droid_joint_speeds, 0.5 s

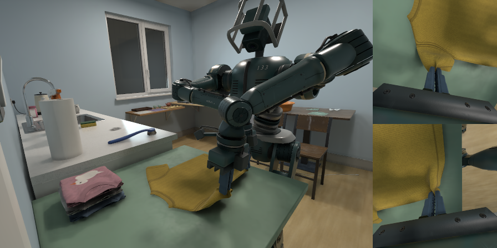R joints 85 -1 -102 93 83 -70 5, 351 120 876, 0 14 -99, -100 -1 -1, 4. L joints 103 26 -126 72 -62 61 -55, 560 172 905, 0 -13 -99, -100 -1 0, 4. Torso joints 403. Base. Camera 918 419 1182, -66 -71 -23, -72 69 -5

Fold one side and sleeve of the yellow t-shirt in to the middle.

[0.00, 0.23, 0.05, 0.23, -0.05, 0.13, 0.00, 0.95, 0.07, -0.18, 0.03, -0.04, 0.01, 0.12, 0.15, 0.94, 0.000, 0.000, 0.000, 0.000]
